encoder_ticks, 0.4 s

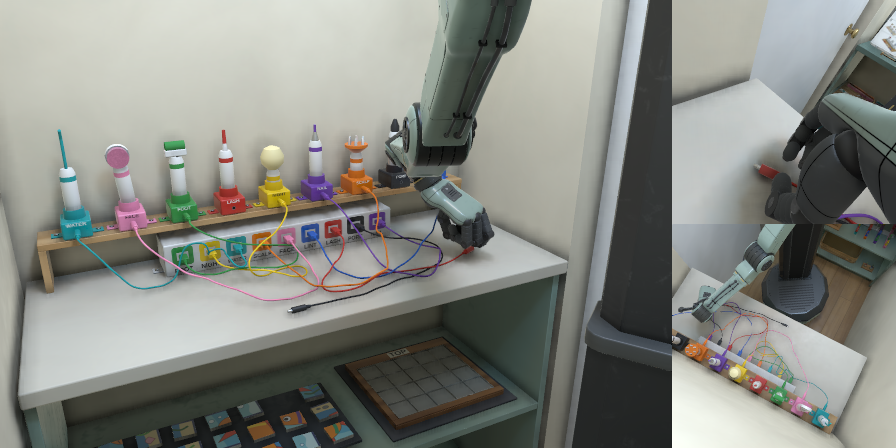R joints 55 39 41 -34 -99 141, 298 -552 22, -5 -23 -97, -98 19 0, 7, tips 22 37 129, 24 76 131, 8 52 90, -13 48 79. Torso joints 794. Base. Camera -127 633 533, 51 -79 -35, -84 -54 -2
2673,2491,2515,1658,918,3652,7,22,37,129,24,76,131,8,52,90,-13,48,79,794,0,0,2048

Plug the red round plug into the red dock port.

2677,2525,2416,1660,978,3683,8,22,37,129,24,76,130,7,52,90,-13,48,80,794,0,0,2048
